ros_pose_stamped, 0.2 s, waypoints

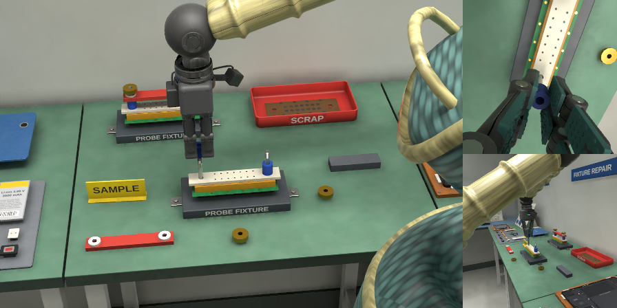R 710 -46 132, 0 0 -100, -87 50 0, 15. Camera -243 524 963, 66 -44 -61, -57 -82 -3
pose: {position: {x: 0.7095, y: -0.0455, z: 0.1323}, orientation: {x: 0.500, y: -0.866, z: -0.001, w: 0.001}}
gripper: {position: 0.0148}

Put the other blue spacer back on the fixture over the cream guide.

pose: {position: {x: 0.7090, y: -0.0451, z: 0.1232}, orientation: {x: 0.500, y: -0.866, z: -0.002, w: 0.002}}
gripper: {position: 0.0110}
